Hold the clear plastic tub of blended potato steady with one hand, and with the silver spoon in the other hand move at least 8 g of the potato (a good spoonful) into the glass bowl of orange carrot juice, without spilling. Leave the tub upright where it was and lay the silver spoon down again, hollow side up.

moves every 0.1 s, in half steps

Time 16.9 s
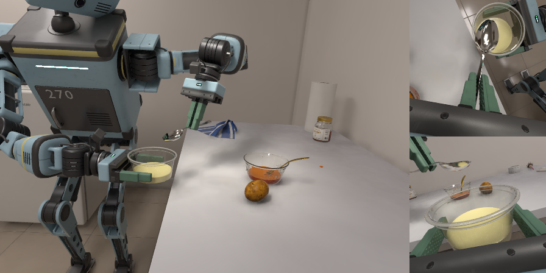C517 R476570407599500488488499401103e354566449 L494547426475593473424498565007e532500515

L472494510512528489500
L471496488516514484500
L469500476521506481500
L469504474524500475500
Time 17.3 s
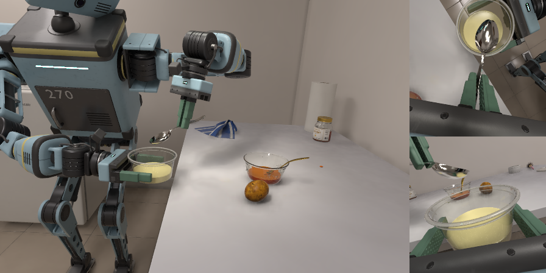C517 R476570407599500488488499401103e354566449 L488546424484598489430497572007e534506500

L474512480529500468500
L482518485533500464500
L489516490528500470500
L495512495519500476500e476516438
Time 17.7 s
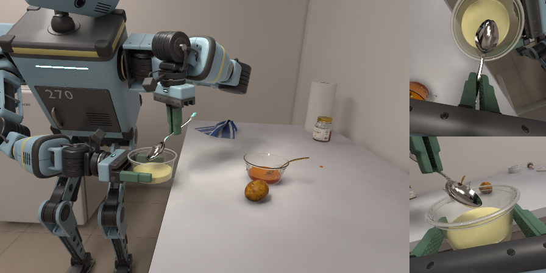C517 R476570407599500488488499401103e354566449 L485549421507599510430498571007e529516475

L496508497515500482500e484490457
L494508497514500486500e486474466
L496508497514500488500e486468470
L498504498507500491500e492476483
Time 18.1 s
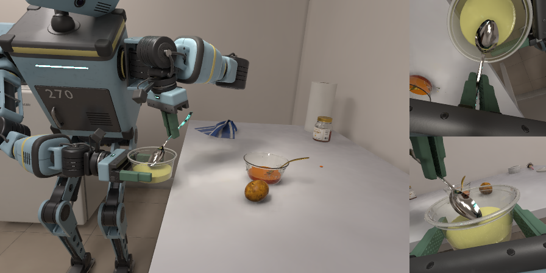C517 R476569407599500488488499401103e354566450 L484551420518596520430499571007e526512466

hold
hold
hold
hold
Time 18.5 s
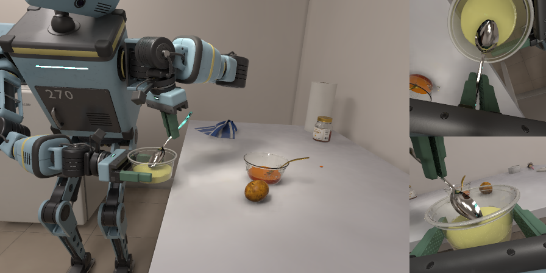C517 R476570407599500488488499401103e354566449 L484551420519596520430499571007e525511466

hold
hold
L509520505498502500500
L515536508496506499500
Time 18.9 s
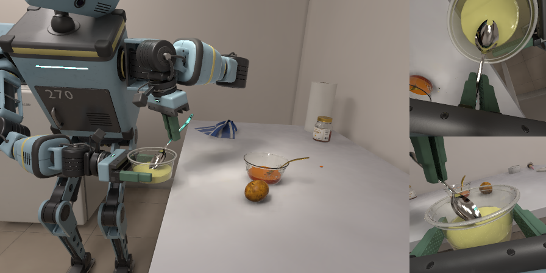C517 R476570407599500488488499401103e354566449 L485554421520596519430500572007e526511467

L506534503494504503500
L491522491488502511500
L479518479484500516500
L475516476479500521500
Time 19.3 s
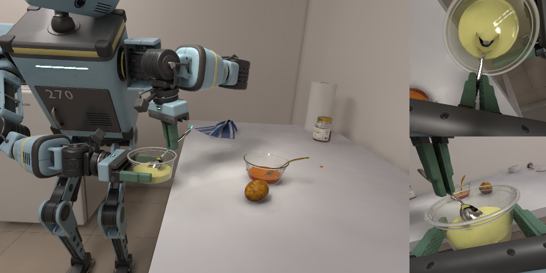C517 R476570407599500488488499401103e353566449 L484559419513598511431501573007e527513471

L487506488467500538500
L505494505452500554500
L514486514445498561500
L513486512444498559500e515472674
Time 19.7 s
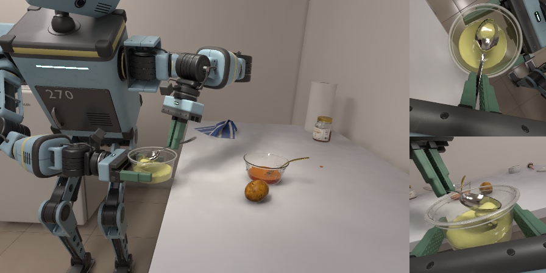C517 R476569407599500488488499401103e353566449 L483558419474593475431500572007e534509497

L513484508453498548500
L511478508472500529500
L515478508488496511500
L525488509497486504500
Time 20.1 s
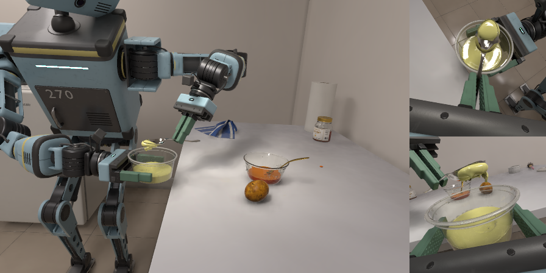C517 R476570407599500488488499401103e354566450 L486554420459581458429501570007e532506517

L542500516502474500500
L563506525502460500500
L579506529502450500500
L588508534502446498500e477484566
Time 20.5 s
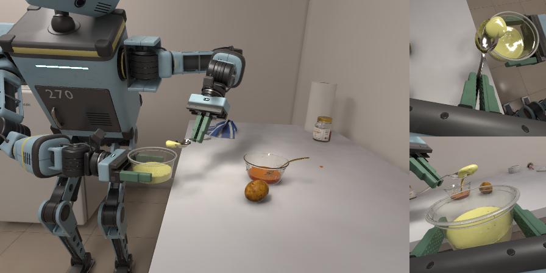C517 R476570407599500488488499401103e354566450 L498555425471581450413499549007e529503528

L590508534502444498500e477488566
L590508536502444498500e476486555
L590508536502444498500e478484545
L588508536502446498500e479484536
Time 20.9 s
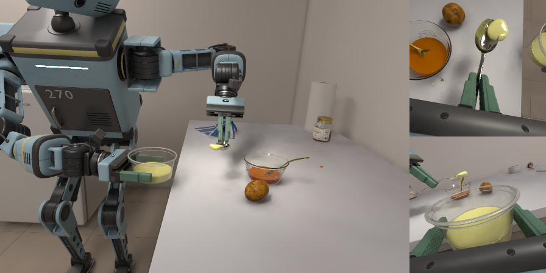C517 R476570407599500488488499401103e354566450 L520558434498583444400500503007e524500540

L584506536500448498500e482488530
L574506532500454500500e487492522
L561506526502462500500e492494513
L546506520502472498500e495498507
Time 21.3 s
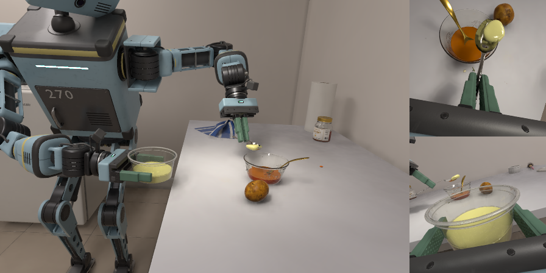C517 R476569407599500488488499401103e354566450 L534559440514583446403500474007e521498545

L529502512500482498500
L511500506500492500500
hold
L500498500500500500500
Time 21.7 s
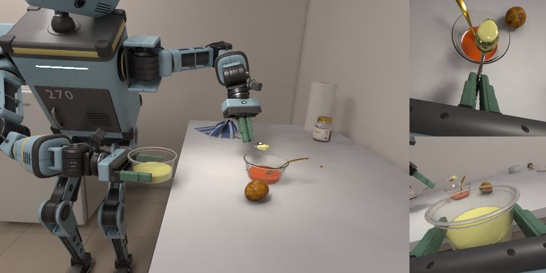C517 R476570407599500488488499401103e354566449 L538559441519583448406501466007e520498546

hold
hold
hold
hold
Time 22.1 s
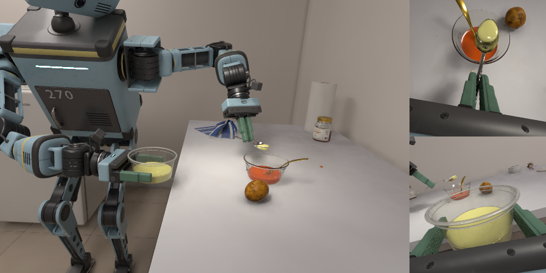C517 R476570407599500488488499401103e354566449 L538559441519583448406501466007e520498546

hold
hold
hold
hold
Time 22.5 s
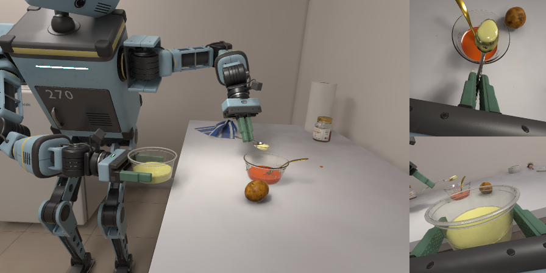C517 R476570407599500488488499401103e354566449 L538559441519583448406501466007e520498546

L500500500500500502500
L500500500500498514500
L500500500502496531500e505510495
L498498500503494553500e512544489
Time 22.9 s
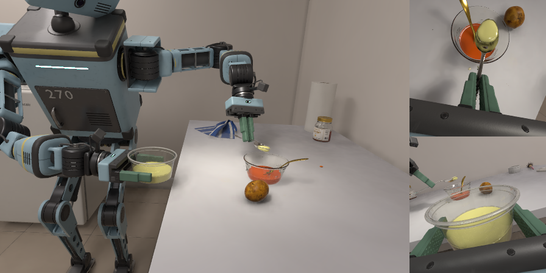C517 R476570407599500488488499401103e354566449 L538559441506586449408486464007e521499545

L496496497503494571500
L495492495501492579500e518544472
L495490495501488583500e519540464
L495490495501484585500e517534466
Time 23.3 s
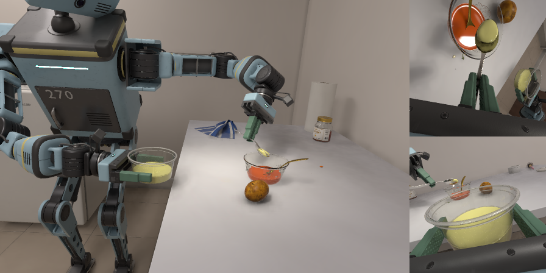C517 R476570407599500488488499401103e354566449 L537557441460575448435436458007e525509540

L497492496503480583500e515532466
L497494494503474581500e512526471
L499494492504470577500e502534482
L501496492505472567500e499554490
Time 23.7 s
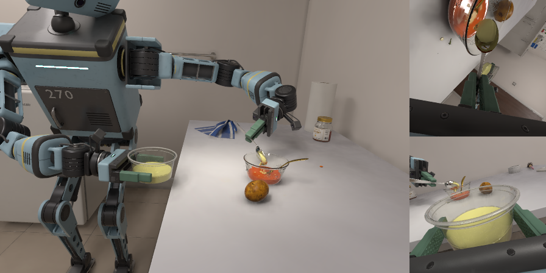C517 R476570407599500488488499401103e354566450 L537555439434544439490414449007e527516534

L501498492504478557500e492566497
L499500494503484541500e490554503
L499496496500488528500
L500480498500494514500e493518505
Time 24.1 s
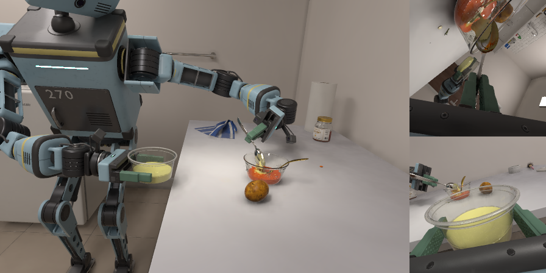C517 R476570407599500488488499401103e354566449 L537554438431525432520417449007e526527534

L500470498e493516505
L500492500500500500500e496514501
L500522502
L500506500
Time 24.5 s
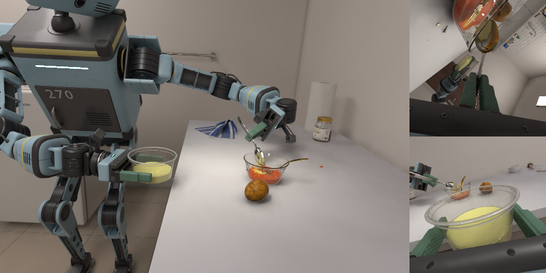C517 R476570407599500488488499401103e354566450 L537554438431525432521417449007e525530534

L500478498
L500494500
L498524502
L500524500
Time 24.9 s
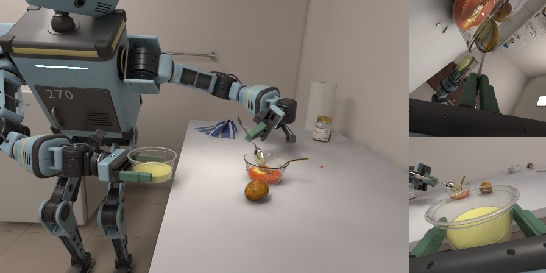C517 R476570407599500488488499401103e354566450 L537555438431525432521417449007e525530534

hold
hold
L500500502
hold
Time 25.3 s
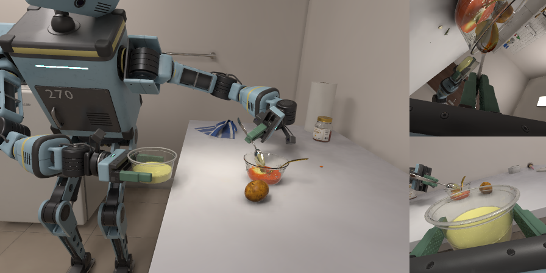C517 R476570407599500488488499401103e354566450 L537555438431525432521417449007e525530534

hold
L500500500
hold
L500500500499502494500
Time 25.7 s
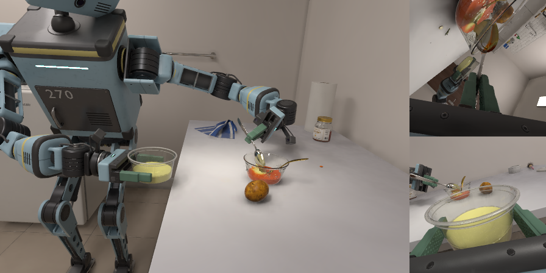C517 R476570407599500488488499401103e354566450 L537555438431525432520416449007e525530534

L500500502498508484500
L497500504498514467500
L497502506496520451500
L497502508494526437500e504482503
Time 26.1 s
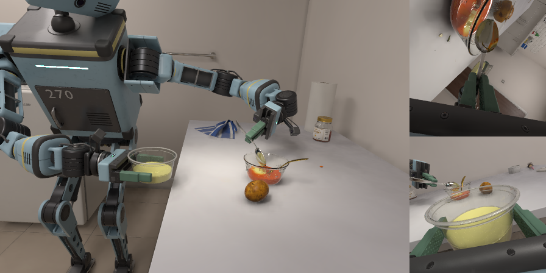C517 R476570407599500488488499401103e354566450 L537556439434544439489414450007e526527534

L499502508496530425500e501480508
L501502508496528423500e498478516
L501502506496524427500e495480520
L501502504497518435500
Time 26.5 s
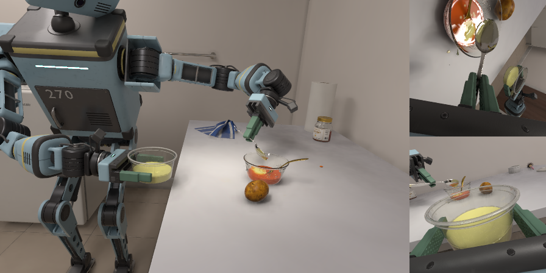C517 R476570407599500488488499401103e354566450 L537556441457575449436435459007e525522537

L502502502497512447500
L502502502497508459500
L502500502498506469500
L498500500498506469500e494498511
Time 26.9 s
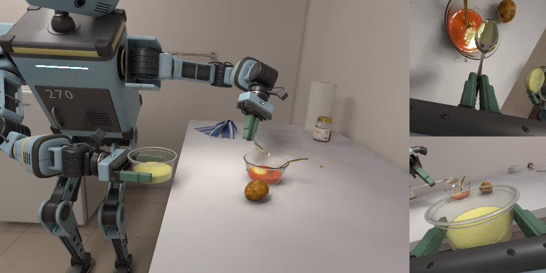C517 R476570407599500488488499401103e354566450 L537557441478584450417457464007e524519541

L492498497497510461500
L471492490498526455500
L444486480502544456500e506486483
L419480471507558463500e521488462
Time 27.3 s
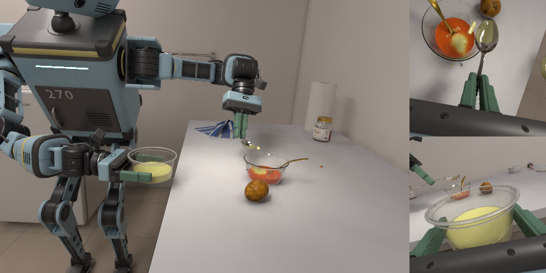C517 R476569407599500488488499401103e354566449 L528555438495588453402487486007e524517541

L406476467510568473500e530486440
L400474466515572482500
L396474464516572486500
L396476464518570486500
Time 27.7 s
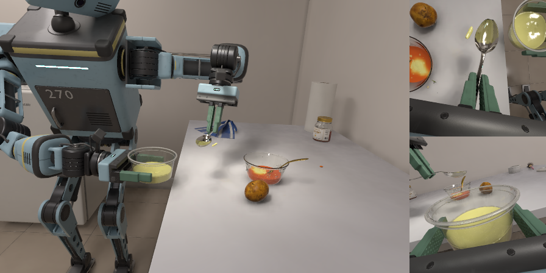C517 R476570407599500488488499401103e354566450 L507550430486594468408500538007e531513525

L400478466518568484500
L411486468527560479500
L427502470538544469500
L449514475541524463500
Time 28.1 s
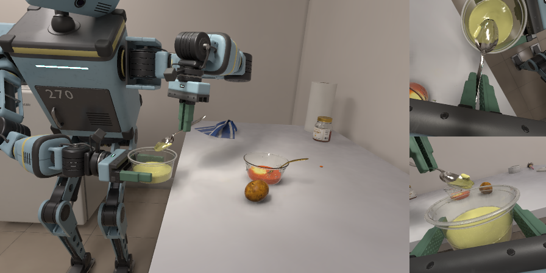C517 R476570407599500488488499401103e354566450 L489548423497600496430501571007e533508494

L470518482535510462500e471488369
L485516490527502467500e470492405
L493510493519500476500e475496434
L497516496514500486500e483498459
